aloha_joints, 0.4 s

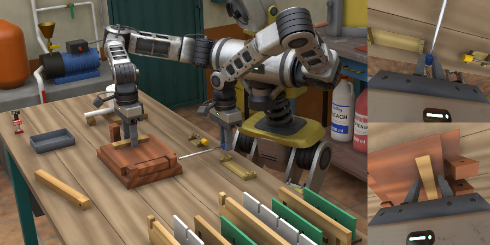R joints 111 48 -110 105 -78 82 -103, 436 -209 908, 0 0 -100, -38 -92 0, 45. L joints 130 10 -120 127 -66 52 75, 271 25 883, 0 0 -100, -39 -92 0, 17. Torso joints 327. Base. Camera 1478 932 1572, -69 -62 -37, -64 76 -6
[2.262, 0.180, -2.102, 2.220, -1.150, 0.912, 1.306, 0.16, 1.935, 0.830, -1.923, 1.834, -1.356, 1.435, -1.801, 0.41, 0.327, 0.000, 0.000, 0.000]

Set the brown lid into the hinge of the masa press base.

[2.263, 0.180, -2.101, 2.221, -1.151, 0.912, 1.307, 0.00, 1.950, 0.832, -1.910, 1.827, -1.336, 1.457, -1.807, 0.41, 0.327, 0.000, 0.000, 0.000]
